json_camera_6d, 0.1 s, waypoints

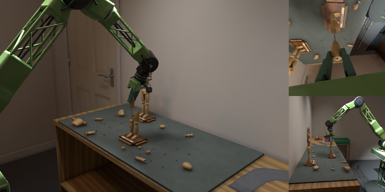R -70 29 1434, -35 81 46, -54 23 -81, 25. Base. Camera 1487, 1 -96 -28
{"arm": {"position": [-0.070, 0.029, 1.434], "rotation": [0.765, 0.535, -0.357, -0.538, 0.228, -0.811], "gripper": 0.025}, "base": [0.000, 0.000, 0.000]}

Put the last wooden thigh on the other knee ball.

{"arm": {"position": [-0.069, 0.032, 1.435], "rotation": [0.758, 0.539, -0.367, -0.549, 0.225, -0.805], "gripper": 0.000}, "base": [0.000, 0.000, 0.000]}
